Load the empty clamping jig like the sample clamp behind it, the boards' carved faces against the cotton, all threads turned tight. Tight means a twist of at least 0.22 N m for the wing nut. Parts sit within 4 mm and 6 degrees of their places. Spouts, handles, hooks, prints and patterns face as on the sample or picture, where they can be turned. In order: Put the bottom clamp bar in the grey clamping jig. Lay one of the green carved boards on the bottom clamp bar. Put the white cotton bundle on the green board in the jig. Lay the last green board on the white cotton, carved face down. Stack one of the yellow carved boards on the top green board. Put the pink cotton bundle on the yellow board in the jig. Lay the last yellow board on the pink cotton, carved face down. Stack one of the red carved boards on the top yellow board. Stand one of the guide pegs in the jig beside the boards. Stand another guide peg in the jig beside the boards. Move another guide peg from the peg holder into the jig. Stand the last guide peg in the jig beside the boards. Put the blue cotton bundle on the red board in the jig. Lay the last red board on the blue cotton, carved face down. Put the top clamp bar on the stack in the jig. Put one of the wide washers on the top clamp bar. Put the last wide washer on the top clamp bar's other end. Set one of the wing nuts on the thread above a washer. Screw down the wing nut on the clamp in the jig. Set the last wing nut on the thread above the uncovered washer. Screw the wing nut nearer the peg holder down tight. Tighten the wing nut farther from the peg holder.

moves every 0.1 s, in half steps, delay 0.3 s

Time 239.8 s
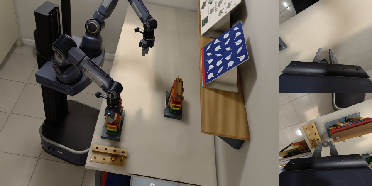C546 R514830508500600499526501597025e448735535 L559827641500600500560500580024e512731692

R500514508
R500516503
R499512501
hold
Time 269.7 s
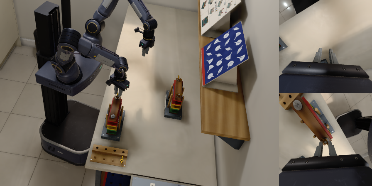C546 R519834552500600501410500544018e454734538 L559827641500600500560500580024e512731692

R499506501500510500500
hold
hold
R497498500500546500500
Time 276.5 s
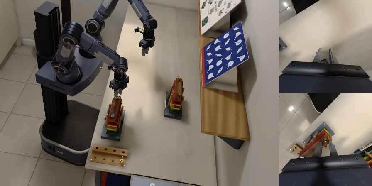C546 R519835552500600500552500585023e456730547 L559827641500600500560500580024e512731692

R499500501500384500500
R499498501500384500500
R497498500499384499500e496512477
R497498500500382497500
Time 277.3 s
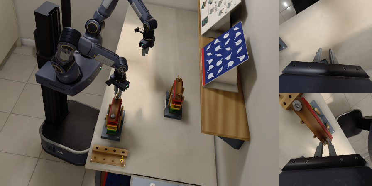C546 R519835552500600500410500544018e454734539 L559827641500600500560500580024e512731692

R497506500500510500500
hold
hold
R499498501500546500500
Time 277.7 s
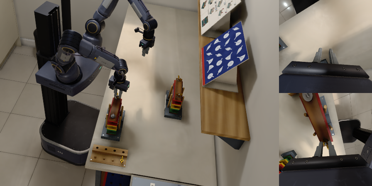C546 R519838552500600501407500537018e456734538 L559827641500600500560500580024e512731692

R499498501500592500500
R497498500500616500500
R497498500500616500500
R497498500499618501500
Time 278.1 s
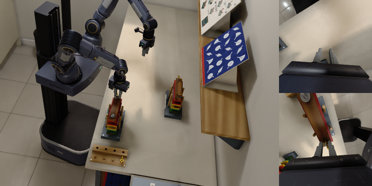C546 R519838552500600501417500555018e457734540 L559827641500600500560500580024e512731692

R499498501499618501500
R499498501500618500500
R499500501500618500500
R497500500500616500500
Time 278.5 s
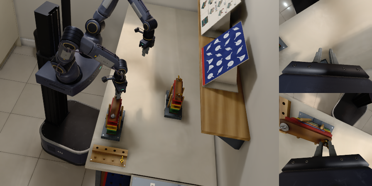C546 R519838552500600500484500599018e458732544 L559827641500600500560500580024e512731692

R497500500500618500500
R497498500500614500500
R497498500500614500500
R500500500500616500500
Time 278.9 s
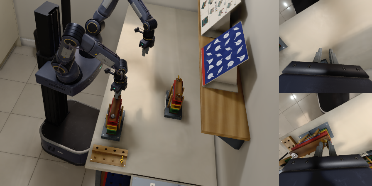C546 R519838552500600500563500578018e459730548 L559827641500600500560500580024e512731692

R499500499500616500500
R497500500500616500500e506496514
R497498500500610500500
R497498500500572500500
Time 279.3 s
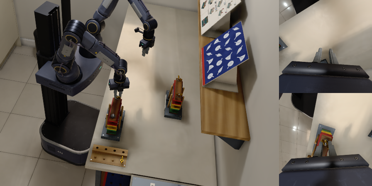C546 R519838552500600500600500507018e460729553 L559827641500600500560500580024e512731692

hold
hold
hold
R499498501500494500505
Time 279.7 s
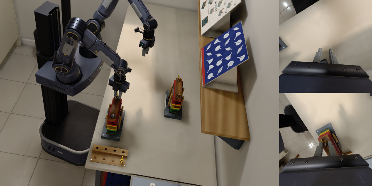C546 R519838552500600501585500447018e460728555 L559827641500600500560500580024e512731692

R499496501500488500500
R497490500499478499500
R499482499499470499500
R497470500500470500500
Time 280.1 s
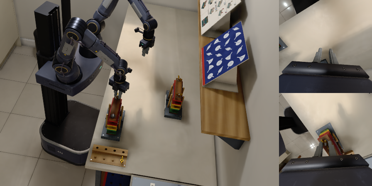C546 R519838552500600501586500449018e460728554 L559827641500600500560500580024e512731692

R499462499500478500531
R501468490500482500500
R503480479500482500500
R504492460500474500500
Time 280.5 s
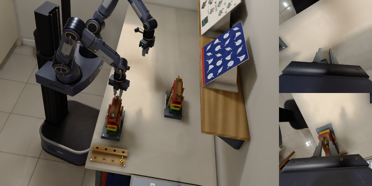C546 R519834552500600500594500466030e456727554 L559827641500600500560500580024e512731692

R508498445500466500500
R506502437500462500500
R507502436500462500500
R509502437500462500500
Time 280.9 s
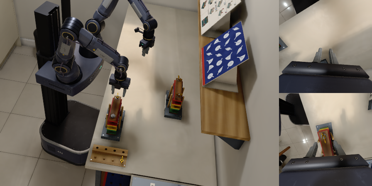C546 R520830546500600500598500482054e456728551 L559827641500600500560500580024e512731692

R509502437500460500500
R507502436499460499500
R507502436499460499500
R509506437499460499500
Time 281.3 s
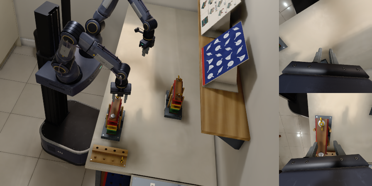C546 R522831533500600501600500509054e458730547 L559827641500600500560500580024e512731692

R510512436500460500500
R509520435500460500500
R509526437500460500500
R509534437499460499500
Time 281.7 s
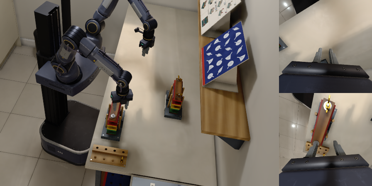C546 R525832519500600500593500538054e461734542 L559827641500600500560500580024e512731692

R509542437499460499500
R508548439499460499500
R509552437500460500500
R507552436500460500500
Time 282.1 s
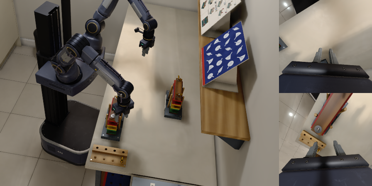C546 R527838506500600500579500562054e466741534 L559827641500600500560500580024e512731692

R509552437499460499500
R509552437499460499500
R509552437499460499500
R509550437499462499500
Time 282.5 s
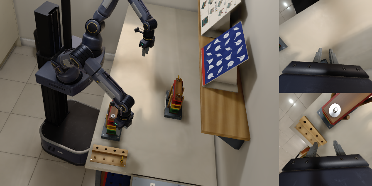C546 R529849493500600501558499582054e471751526 L559827641500600500560500580024e512731692

R509550440499462499500
R508548442499464501500
R508546447499466501500
R506540464499476499500
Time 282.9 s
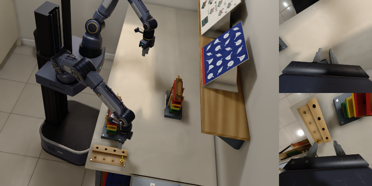C546 R531860479500600501533499594054e475764518 L559827641500600500560500580024e512731692

R502534483499488499500
R500520494499496499500
hold
hold
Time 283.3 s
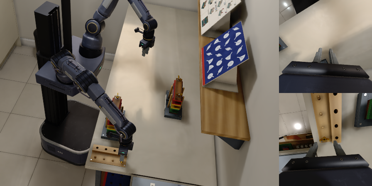C546 R533870470500600500512500599054e478776513 L559827641500600500560500580024e512731692

hold
hold
hold
hold
hold
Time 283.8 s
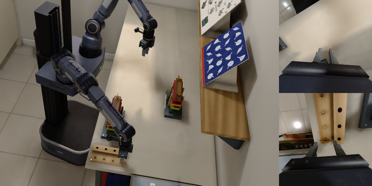C546 R533872469500600500512500599054e478777513 L559827641500600500560500580024e512731692

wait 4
R497510503
R497522503
R497530503
R499528501
hold
R499504501
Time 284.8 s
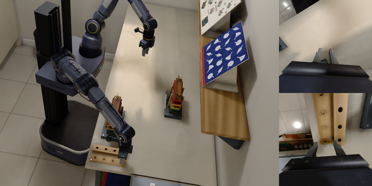C546 R533876470500600500512500599054e479779513 L559827641500600500560500580024e512731692

hold
R497498503500498500476
R499498501
R499498501500500500500
hold
